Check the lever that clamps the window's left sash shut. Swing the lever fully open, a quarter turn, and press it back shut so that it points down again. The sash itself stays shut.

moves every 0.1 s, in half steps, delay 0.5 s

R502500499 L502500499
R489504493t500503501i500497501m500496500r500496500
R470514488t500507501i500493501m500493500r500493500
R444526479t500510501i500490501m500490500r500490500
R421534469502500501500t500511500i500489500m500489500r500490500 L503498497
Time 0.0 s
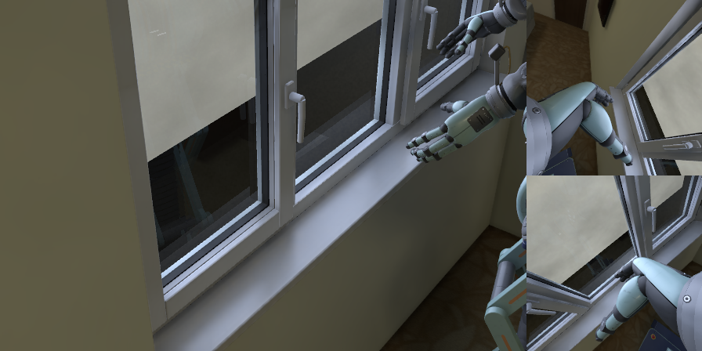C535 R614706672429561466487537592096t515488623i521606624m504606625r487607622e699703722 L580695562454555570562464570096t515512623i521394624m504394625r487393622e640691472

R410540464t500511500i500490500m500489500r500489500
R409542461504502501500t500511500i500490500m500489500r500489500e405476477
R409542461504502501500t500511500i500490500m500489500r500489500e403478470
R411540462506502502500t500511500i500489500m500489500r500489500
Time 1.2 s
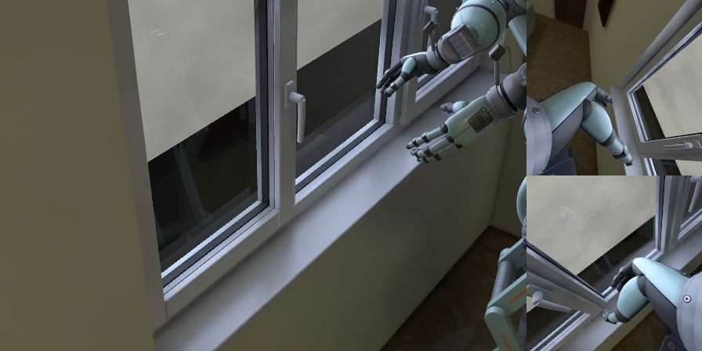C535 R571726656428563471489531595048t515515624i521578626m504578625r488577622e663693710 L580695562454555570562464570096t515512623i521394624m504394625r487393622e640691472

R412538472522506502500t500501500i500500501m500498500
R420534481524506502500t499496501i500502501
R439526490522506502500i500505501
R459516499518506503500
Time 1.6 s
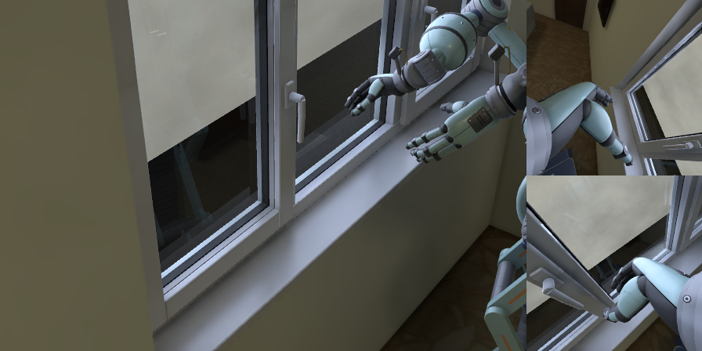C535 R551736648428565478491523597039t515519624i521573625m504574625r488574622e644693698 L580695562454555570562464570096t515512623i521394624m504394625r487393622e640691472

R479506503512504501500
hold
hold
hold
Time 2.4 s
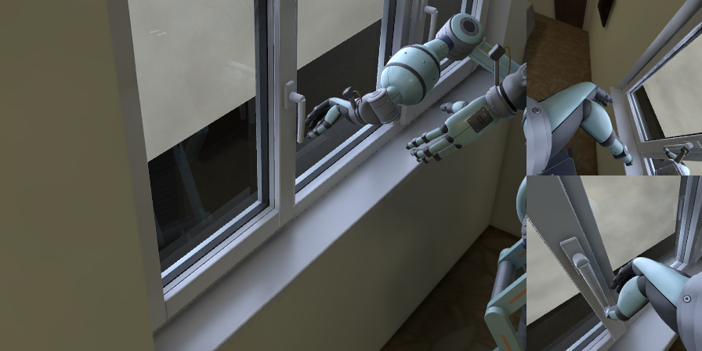C535 R528746643426567498497500600036t515521625i521573626m504572625r488573622e624699675 L580695562454555570562464570096t515512623i521394624m504394625r487393622e640691472

hold
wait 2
Rm500493501r500496500
Rm500489497
Rm500488496
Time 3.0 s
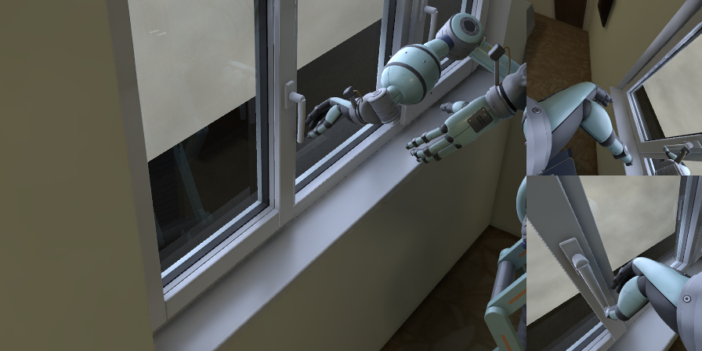C535 R528746643426567498497500600036t515521625i521573626m504572625r488573622e624698675 L580695562454555570562464570096t515512623i521394624m504394625r487393622e640691472

Rm500488495
Rm501489494
Rm501489494
Rm501490493
Rm500490493
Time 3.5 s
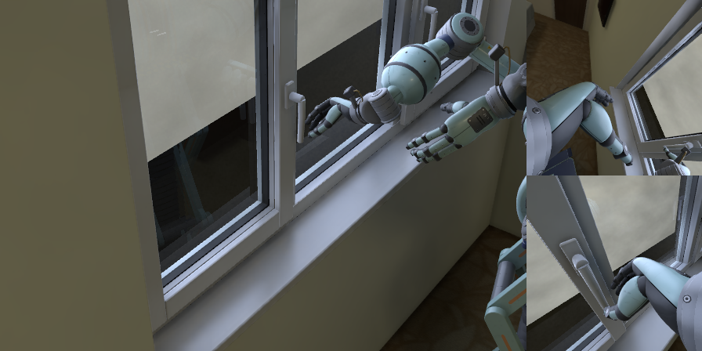C535 R528746643426567498497500600032t515521625i521573626m504564624r488570622e625698675 L580695562454555570562464570096t515512623i521394624m504394625r487393622e640691472

Rm500491492
Rm500491492
Rm500492492
Rm500494493
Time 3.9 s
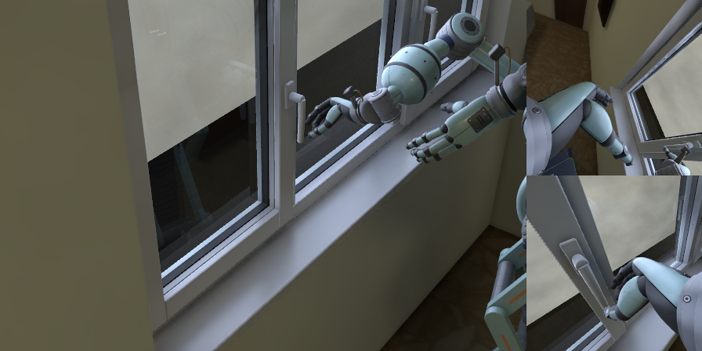C535 R528746643426567498497500600025t515521625i521573626m505550617r488569622e625698675 L580695562454555570562464570096t515512623i521394624m504394625r487393622e640691472

Rm500497494
R501502496m500498495
R497506495m500499496
R495506495m500499496
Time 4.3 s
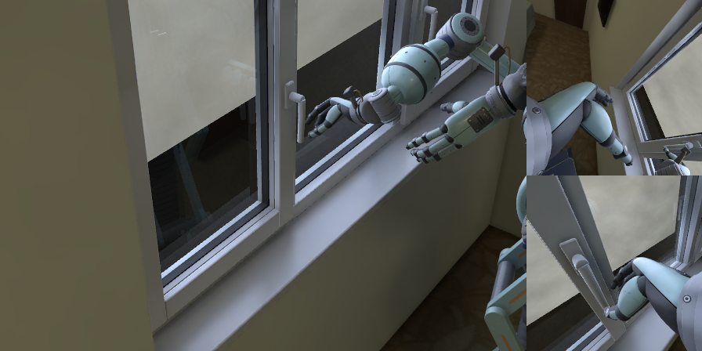C535 R528746643426567498497500600019t515521625i521573625m505539607r488569622e625698675 L580695562454555570562464570096t515512623i521394624m504394625r487393622e640691472

R495504497m500500496
R495504497m501500496
R492504498
R492500498
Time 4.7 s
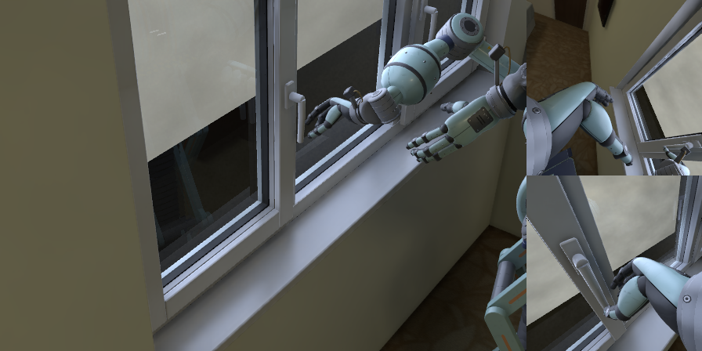C535 R528746643426567498497500600017t515521625i521573626m505534599r488569622e624698675 L580695562454555570562464570096t515512623i521394624m504394625r487393622e640691472

R492498498
R492498498500498500500
R492500498
R492498500
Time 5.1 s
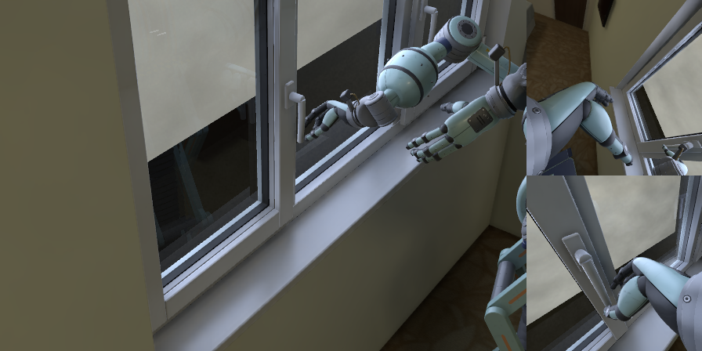C535 R526747642426567498497500600017t515521625i521573625m506534594r488569622e623700674 L580695562454555570562464570096t515512623i521394624m504394625r487393622e640691472

R492498498
R492498498
R492498498
R492498498
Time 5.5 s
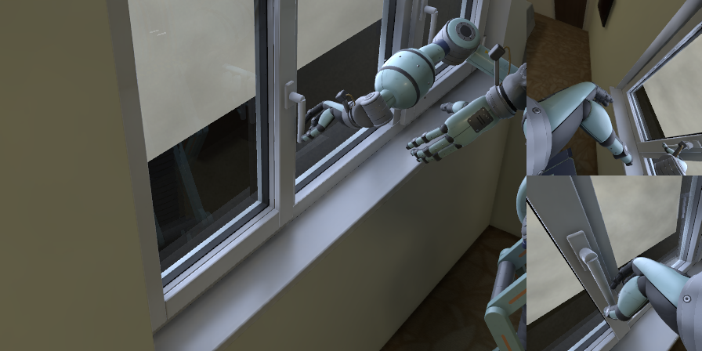C535 R524748642426567497496500600017t515521625i521573625m506534594r488569622e622701673 L580695562454555570562464570096t515512623i521394624m504394625r487393622e640691472

R492498498
R504498499 L502500499
Rm499501502
hold
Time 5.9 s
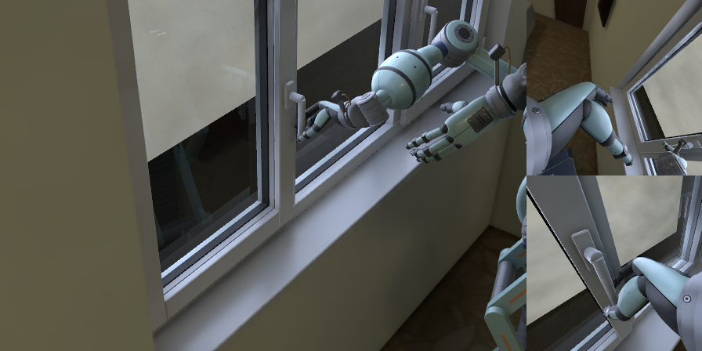C535 R521748642426567497496500600017t515521625i521573625m506534594r488569622e621702672 L580695562454555570562464570096t515512623i521394624m504394625r487393622e640691472

hold
Rm501500500
Rm501500500
Rt501505500i500497500r500497500 L505498497
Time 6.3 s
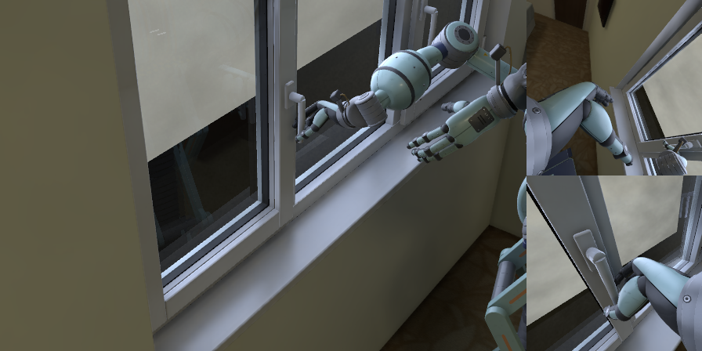C535 R521747642426567497496500600017t515521625i521573625m506534593r488569622e621702671 L580695562454555570562464570096t515512623i521394624m504394625r487393622e640691472

Rt501515500i501494501r499494501
Rt502520497i501487497m499500499r499494501
Rt503520496i500487497r500493500
Rt503520494i499488496m498499499r501493499
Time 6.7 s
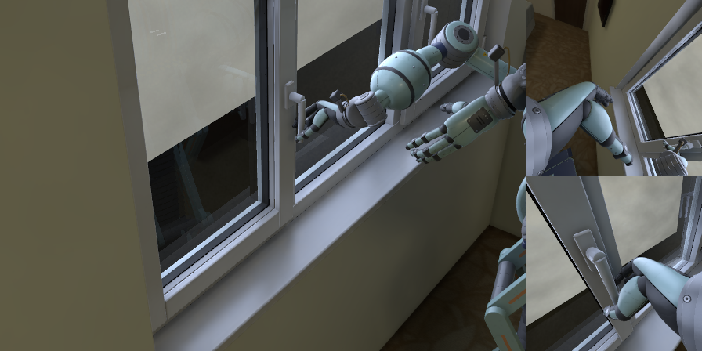C535 R521748642426567497496500600017t515521625i521573626m506534594r488569622e621702671 L580695562454555570562464570096t515512623i521394624m504394625r487393622e639691472

Rt503522493i499488496m499498500
Rt502523491i499488495
Rt502522491m501498501
Rm502499502r500499500
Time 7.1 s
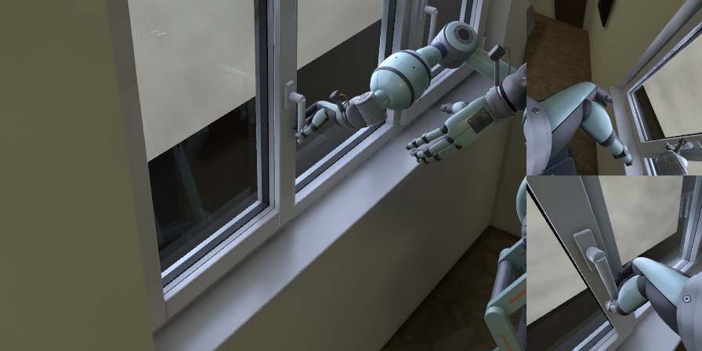C535 R521748642426567497496500600000t516534624i522563625m506535594r487564623e621702671 L580695562454555570562464570096t515512623i521394624m504394625r487393622e640691472

Rm502500502r499498500
Rt501521491m502502502r499497500
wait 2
R503496505497502503500
R496496499492502508500
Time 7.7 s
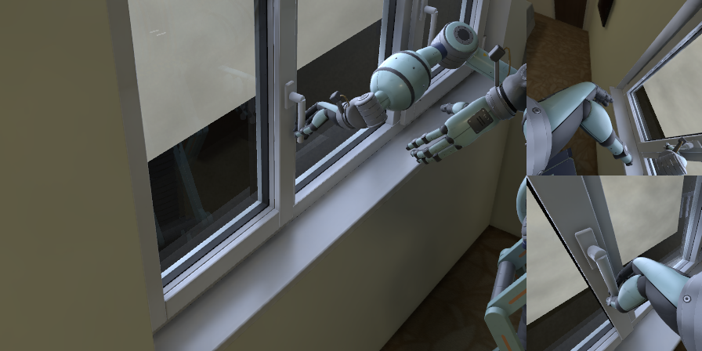C535 R520748641426567497496500600000t518540624i521557623m506532593r488558622e621702671 L580695562454555570562464570096t515512623i521394624m504394625r487393622e640691472

R488496491484500514500m498501500r502500499
R479494480476500520500m498502500r503498498
R471492469471500523500m498502501
R468486466470498525500m499501503r503492496
R468482466468498527500i499488495r502489495
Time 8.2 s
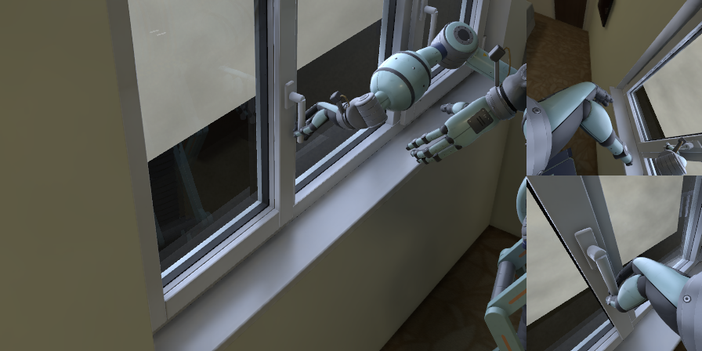C535 R520748641425567497496501600000t519540623i521557623m507533593r486558623e620702671 L580695562454555570562464570096t515512623i521394624m504394625r487393622e640691472

R472480472468498527500m501500504
R476478475470498527500
R477478477470498525500
R477474477469500525500
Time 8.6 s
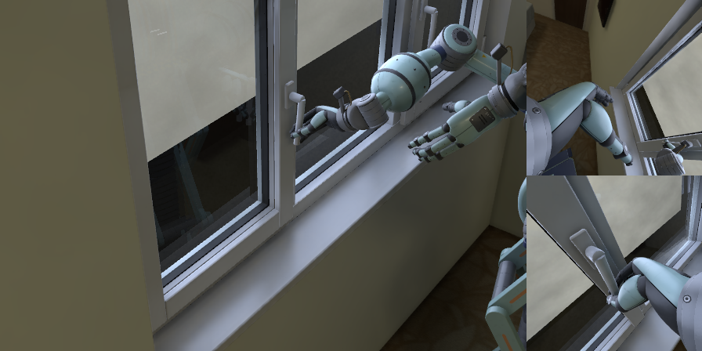C535 R518747637418555487496517598000t518542623i521558623m505534591r488562623e620705672 L581695563453555570562464570096t515512623i521394624m504394625r487393622e640691472

R479472478469500525500
R480470480470498525500
R482470483470498525500
R483468485468498527500
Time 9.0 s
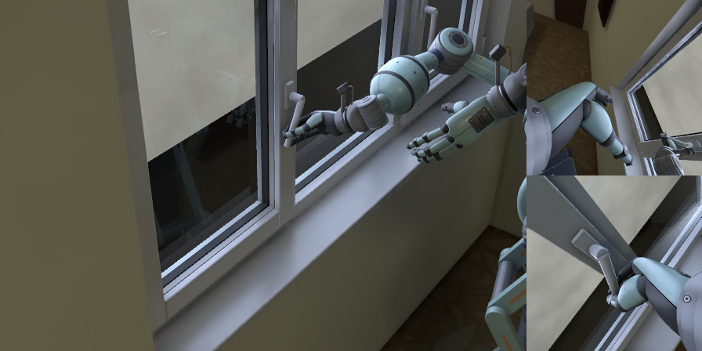C535 R513744632410536477491536593000t518542623i521557623m505533591r489561622e619708675 L580695563454555570562464570096t515512623i521394624m504394625r487393622e639691472

R483464485468500527500
R485462486469500525500
R487462488470498525500
R488462491470498527500
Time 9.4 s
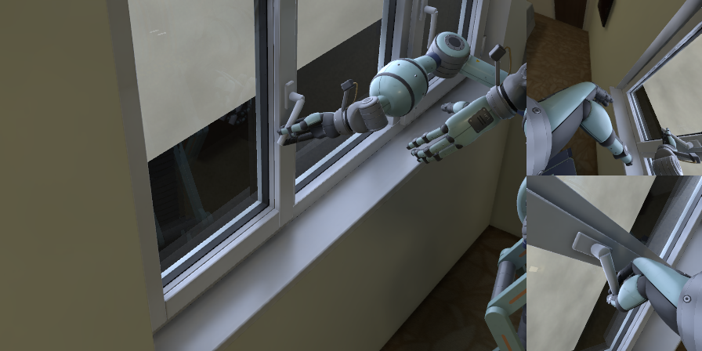C535 R510739628405515471483553583000t518543623i521557623m505533591r489561622e618712677 L580695562454555570562464570096t515512623i521394624m504394625r487393622e639691472

R489460493470498527500
R491458494470500525500
R493458496470500525500
R494460498471500523500
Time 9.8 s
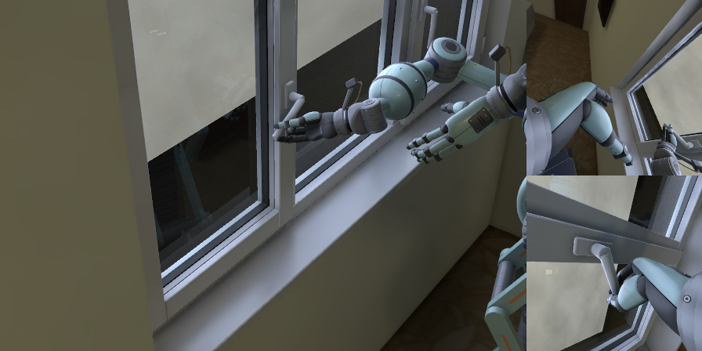C535 R508734625405492471473567570000t518543623i521557623m505533591r489561622e617716679 L580695562454555570562464570096t515512623i521394624m504394625r487393622e640691472

R496464501476498520500
R495466503481498518500
R497470503486500515500
R497474503489500510500
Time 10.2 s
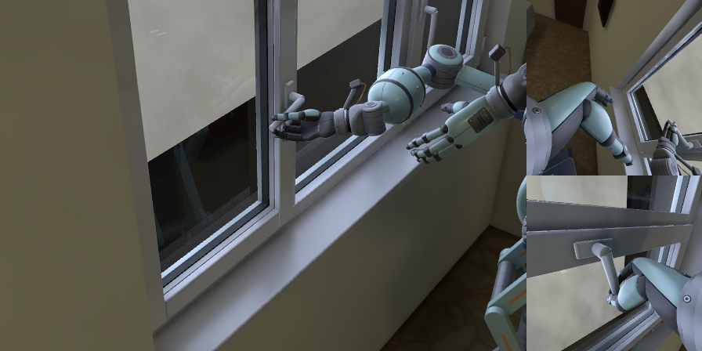C535 R507727624408470475461574555000t518543623i521557623m505533591r489561622e616721680 L580695562454555570562464570096t515512623i521394624m504394625r487393622e640691472

R497474503494500507500m500502504
Rm500503506
Rm500504507
Rm500505508
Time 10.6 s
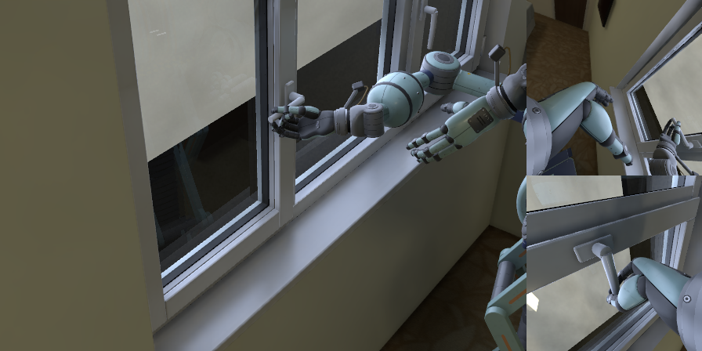C535 R507723624412456480452577542000t519543622i521557623m505532591r489561622e615726681 L580695562454555570562464570096t515512623i521394624m504394625r487393622e640691472

R497478503501500504500m500506509
R497490503506500500500m500507509
R497506505514500493500
R498526508521500485500
R501546511527502478500m500501503
R502560515530502473500m499501503r501496499
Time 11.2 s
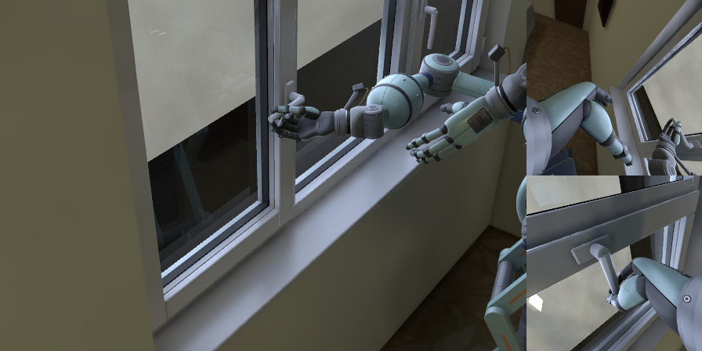C535 R507723624413454482451577540000t518544622i521558623m506533591r489562622e615728681 L580695562454555570562464570096t515512623i521394624m504394625r487393622e640691472

R505560520531502471500t498520491m499500502r501499500
R508554525531502471500t498522490r501501501
R509546527530502473500i499492496
R511540528530502473500
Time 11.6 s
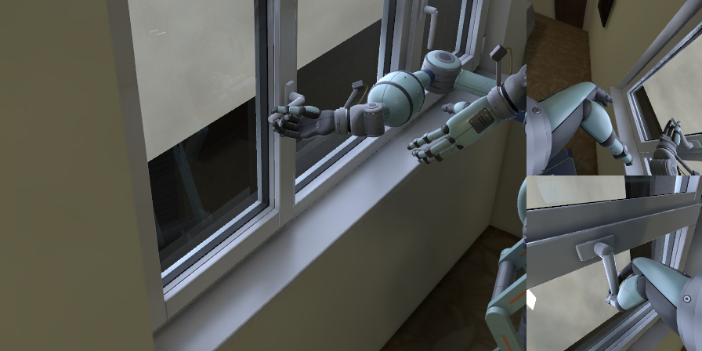C535 R507724624411462476455575549000t520541623i521557623m506534593r490556620e616726681 L581695562453555570562464570096t515512623i521394624m504394625r487393622e640691472

R513538530530502473500
R512534534530504473500
R513532537531504471500
R517530538533504471500m501501501
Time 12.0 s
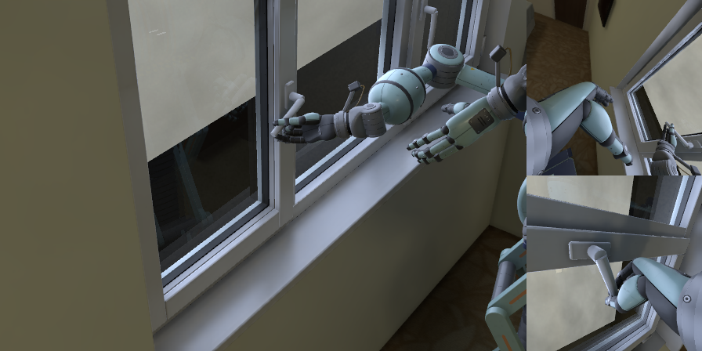C535 R508734626406485470468568566000t519538624i521554622m505533593r490557620e617722682 L580695562454555570562464570096t515512623i521394624m504394625r487393622e639691472

R516526540530504473500m501502501
R518522542530504473500m501503502
R519520544530504473500m501504503
R521518547532504473500m500504505
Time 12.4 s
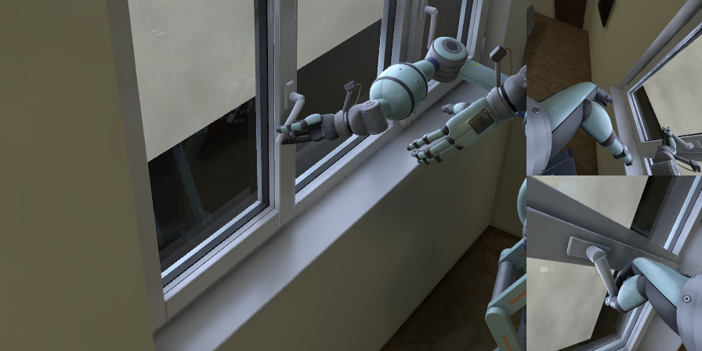C535 R510740629405508469479556580000t519538624i521554622m505533593r490557620e618717681 L580695561454555570562464570096t515512623i521394624m504394625r487393622e639691472

R521514547532504473500m500504506
R521510547530504473500m499504507
R521506547528504474500
R519502544527504478500
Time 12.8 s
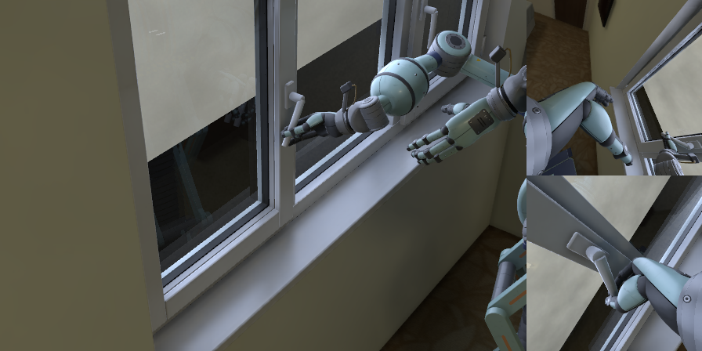C535 R513744633409532474488539591000t519538624i521554622m506533592r490558620e619712679 L580695561454555570562464570096t515512623i521394624m504394625r487393622e639691472

R518500542524504481500m500500501
R516498540519504484500m500500502
R515498537516504488500m500500503
R512496534511504490500m500501504
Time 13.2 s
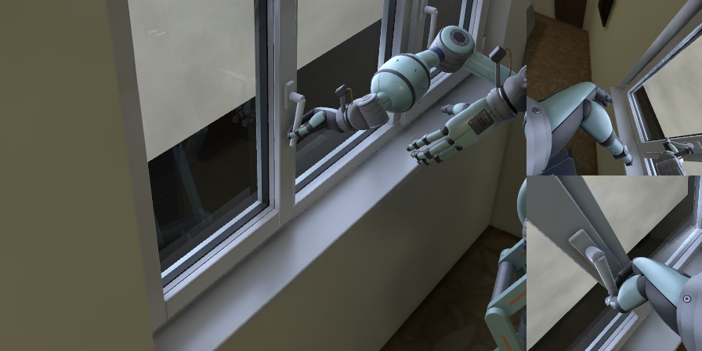C535 R517747638416552484493520598000t519538624i521554622m506534593r490558621e620708677 L580695561454555570562464570096t515512623i521394624m504394625r487393622e639691472

R511496530508504494500m500502505
Rm500503506
hold
hold
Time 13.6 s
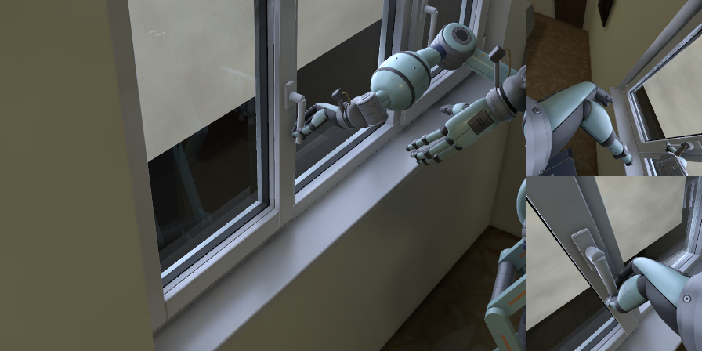C535 R520748642424564493495504600000t519538624i521554622m506533592r490557620e621705675 L580695561454555570562464570096t515512623i521394624m504394625r487393622e639691472

R506496522t499522491i499494497m500501500
R503496519t499510497i500497499
R502496515t500499500i500501500
R501496513r500501500
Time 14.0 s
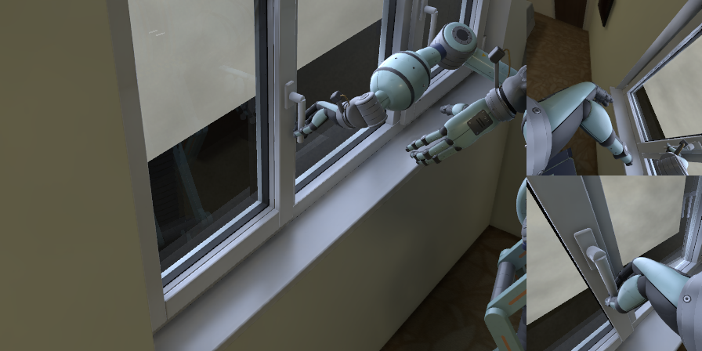C535 R520748642426567496495499600000t519537624i521554622m506533593r491556620e621704674 L580695561454555570562464570096t515512623i521394624m504394625r487393622e640691472

R502498509m500501502
R503500503t501502499i500502500m500502502r500502500
R512498501t500501499i500504501m500505508r500504500
R525498498t498495499i500511502m499513516r499505501
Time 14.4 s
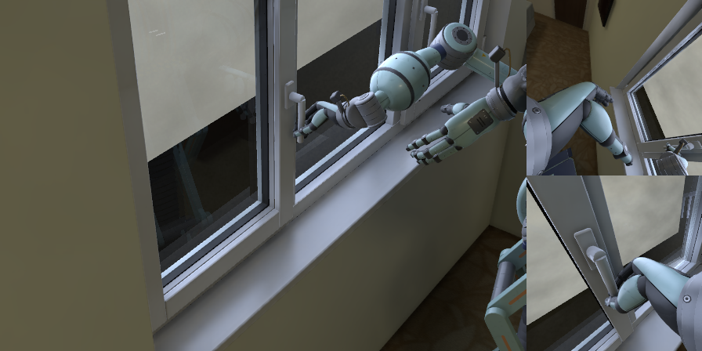C535 R520748642426567497495500600000t519536624i521554622m506533592r491556620e620704673 L580695561454555570562464570096t515512623i521394624m504394625r487393622e640691472

R543496495t496490499i500515503m499526524r499511501
R557494486t494487498i500517502m498531521r499508501
R569492473499500498500t496486499i500515501m499528514r498511501
R574490462t499489500i500514500m500523506r498512501
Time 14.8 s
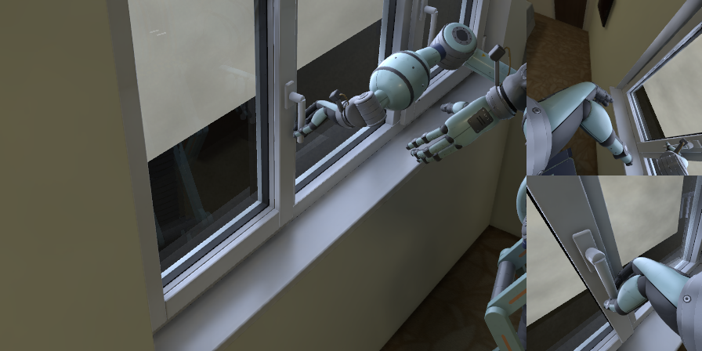C535 R520748643426567497496500600000t519532625i521555622m506534594r490558620e620704673 L580695562454555570562464570096t515512623i521394624m504394625r487393622e640691472

R576488450501500496500t500491501i500512500m500519504r499512501
R572486447501500496500t501491501i500512500m500518502r500513500
R560488454t501490500i500511500m500515501r500513499
R544490466499500498500i500506500m500508500
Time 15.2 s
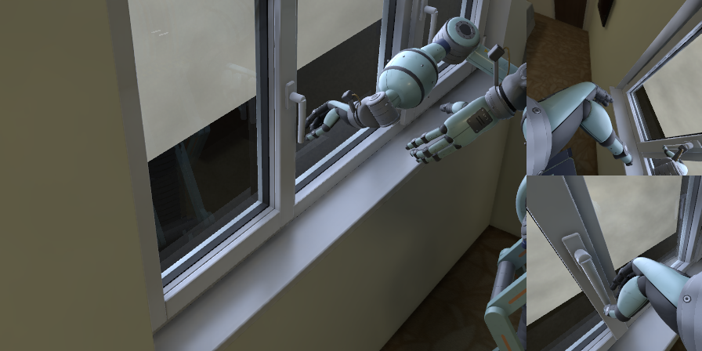C535 R529747642426567497496500600032t515521624i521572625m504563620r489568621e623701675 L580695562454555570562464570096t515512623i521394624m504394625r487393622e640691472

R526494480t500496500i500502500
Ri500499500m500499500r500502500
R502500499i500498500m500498500
hold
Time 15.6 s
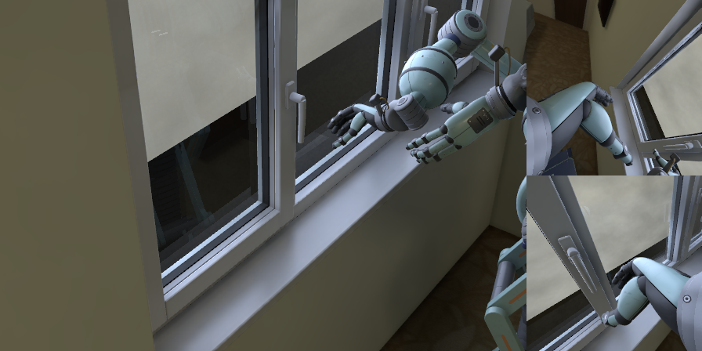C535 R544745632427569498496499600064t515508624i521588625m504587625r488583622e626696675 L580695562454555570562464570096t515512623i521394624m504394625r487393622e640691472

hold
hold
hold
hold
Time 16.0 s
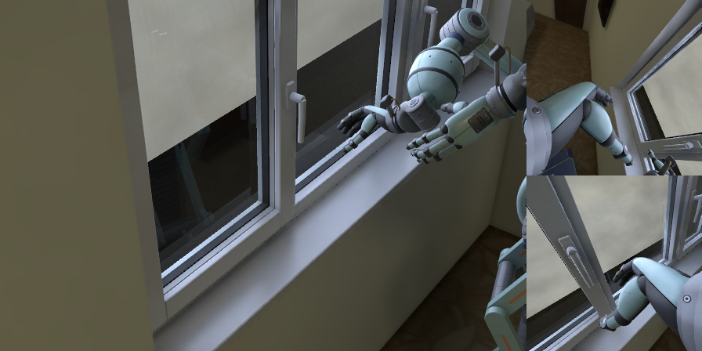C535 R548744629428569497496500600074t515503624i521592625m504592625r488591621e626694673 L580695562454555570562464570096t515512623i521394624m504394625r487393622e640691472

hold
hold
hold
hold
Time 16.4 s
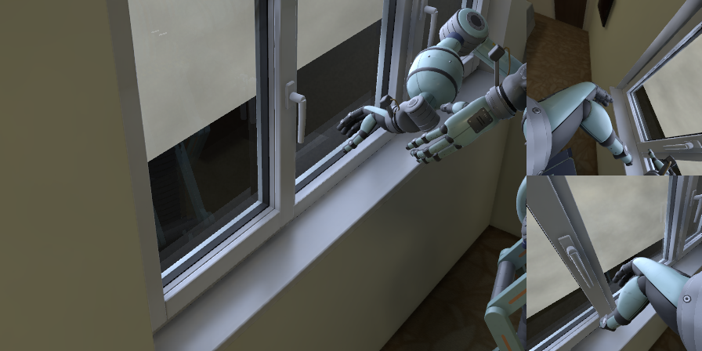C535 R548744629428569497496500600073t515503624i521591625m504591625r488591621e626694673 L580695562454555570562464570096t515512623i521394624m504394625r487393622e640691472

hold
hold
hold
hold
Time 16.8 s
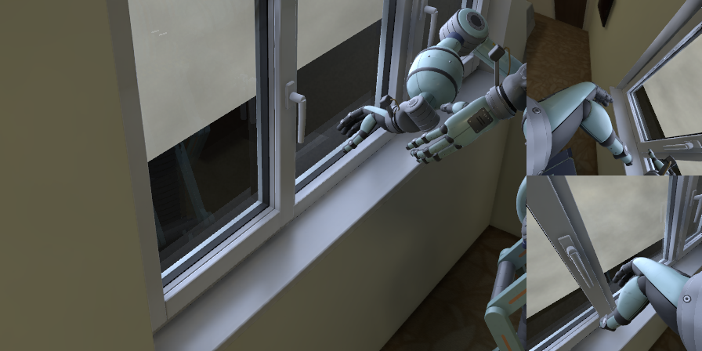C535 R548744629428569497496500600073t515503624i521591625m504591625r488591621e626694673 L580695562454555570562464570096t515512623i521394624m504394625r487393622e640691472

done
